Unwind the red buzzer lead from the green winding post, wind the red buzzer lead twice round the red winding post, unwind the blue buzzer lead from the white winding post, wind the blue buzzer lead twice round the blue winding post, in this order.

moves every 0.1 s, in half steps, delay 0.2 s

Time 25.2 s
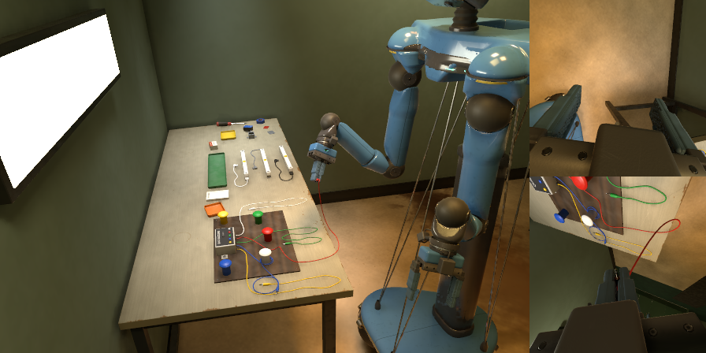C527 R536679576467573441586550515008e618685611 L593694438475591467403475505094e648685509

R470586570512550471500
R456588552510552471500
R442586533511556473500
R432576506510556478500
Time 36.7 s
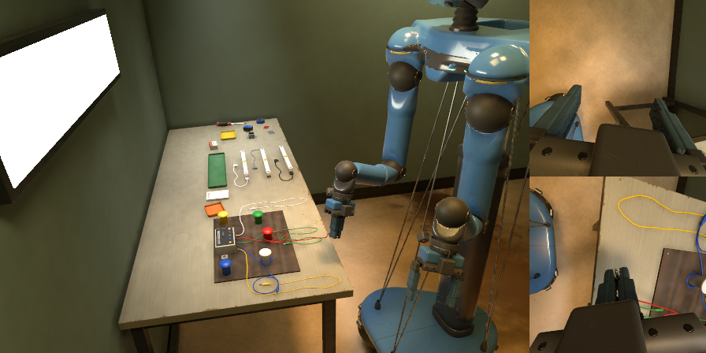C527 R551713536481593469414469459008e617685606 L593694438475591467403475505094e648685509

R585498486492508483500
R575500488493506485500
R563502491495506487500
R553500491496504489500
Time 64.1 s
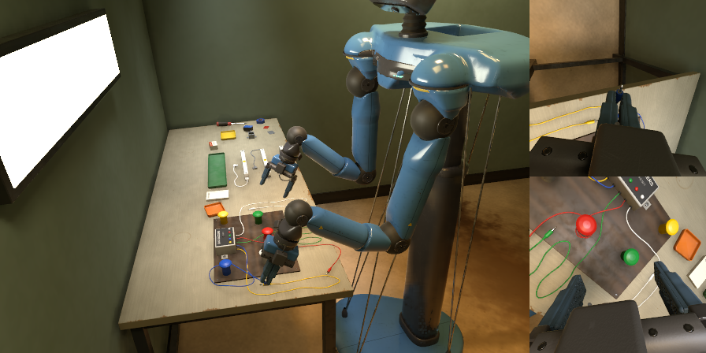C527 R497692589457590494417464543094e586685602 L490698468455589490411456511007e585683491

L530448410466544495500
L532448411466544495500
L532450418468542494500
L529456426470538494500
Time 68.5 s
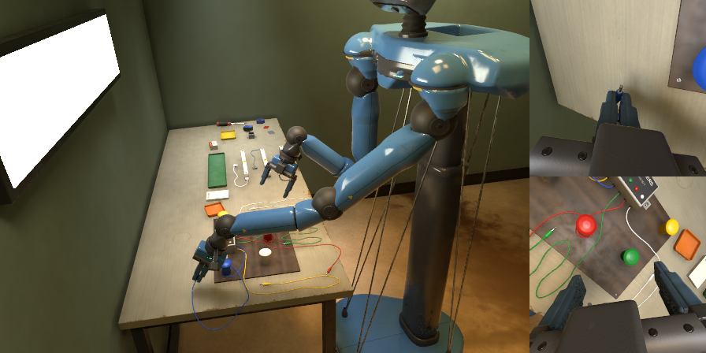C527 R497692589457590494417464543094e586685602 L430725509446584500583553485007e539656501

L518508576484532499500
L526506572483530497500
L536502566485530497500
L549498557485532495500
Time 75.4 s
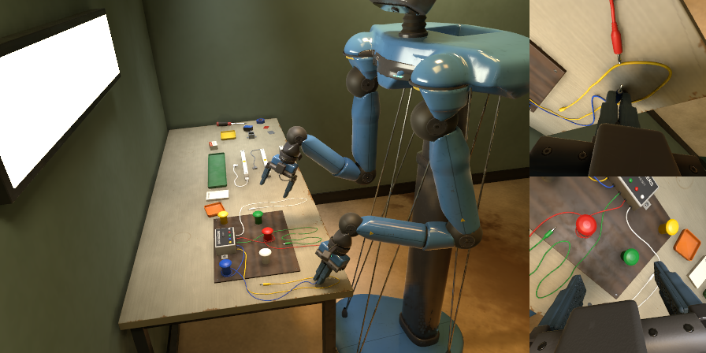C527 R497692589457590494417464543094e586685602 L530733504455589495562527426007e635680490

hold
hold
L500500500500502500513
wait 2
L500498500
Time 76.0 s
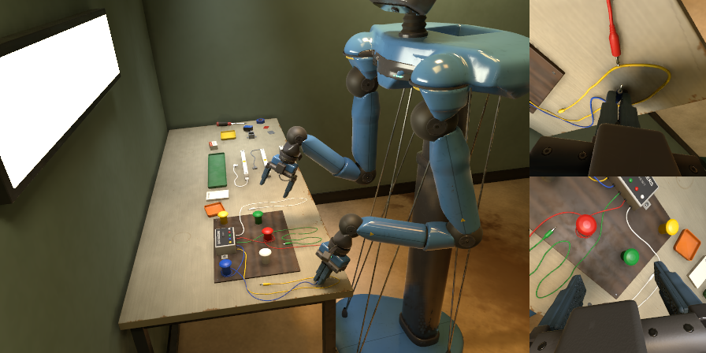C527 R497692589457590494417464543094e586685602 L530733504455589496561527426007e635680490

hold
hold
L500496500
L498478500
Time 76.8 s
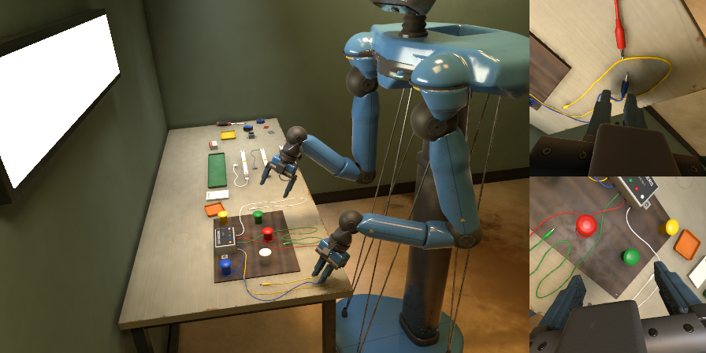C527 R497692589457590494417464543094e586685602 L530728505455589496561528426020e635681490

L476402503505500497540
L470406504507502496540
L471414506507502496540
L474434503507502496540
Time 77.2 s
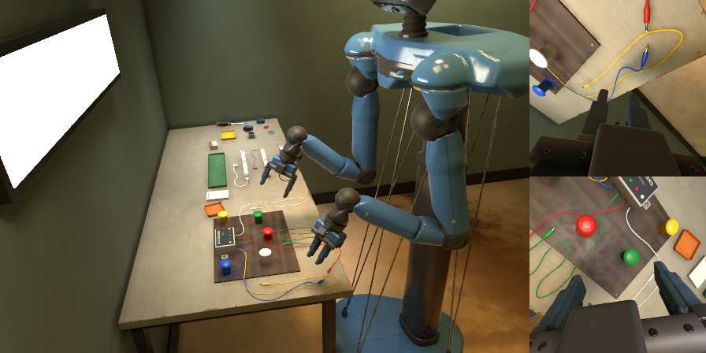C527 R497692589457590494417464543094e586685602 L527707505456590499561529427034e626683493

L478454503506502499531
L488476501
L496492501
hold
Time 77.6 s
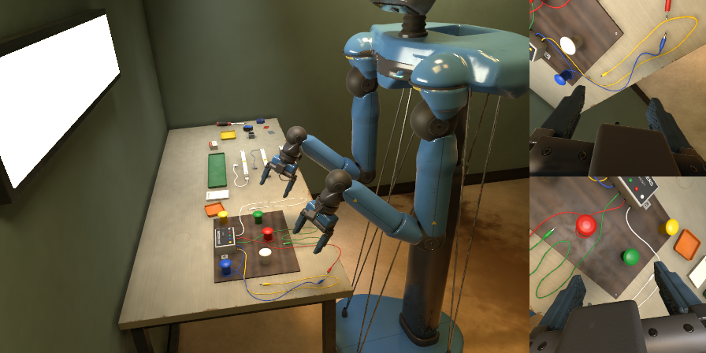C527 R497692589457590494417464543094e586685602 L521692506458591505561532427092e611685496

hold
hold
hold
hold
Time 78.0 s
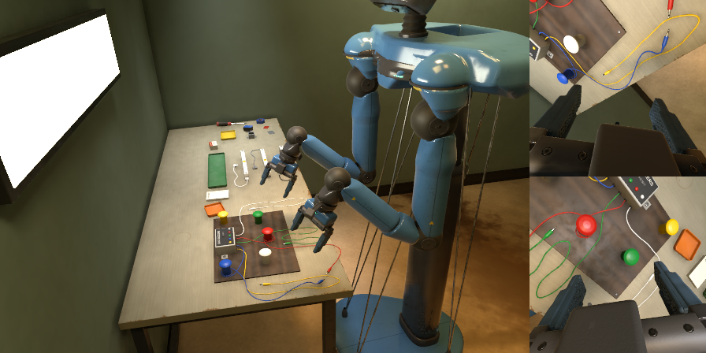C527 R497692589457590494417464543094e586685602 L521691506458590505561532427094e610685496

hold
hold
hold
hold
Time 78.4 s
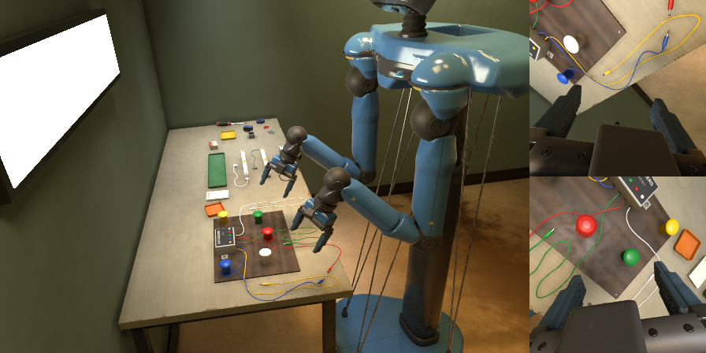C527 R497692589457590494417464543094e586685602 L521691506458590505561532427094e610685496

hold
hold
hold
hold
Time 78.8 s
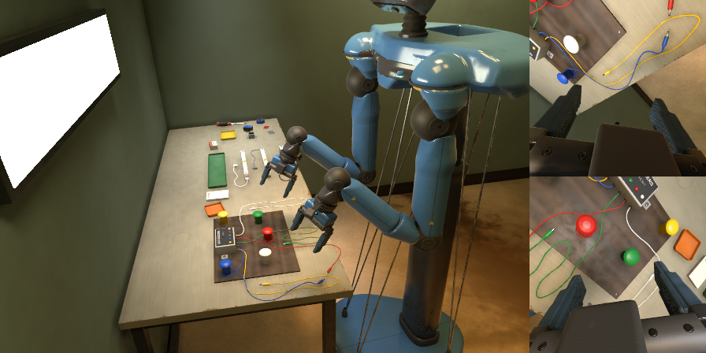C527 R497692589457590494417464543094e586685602 L521691506458590505561532427094e610685496

done
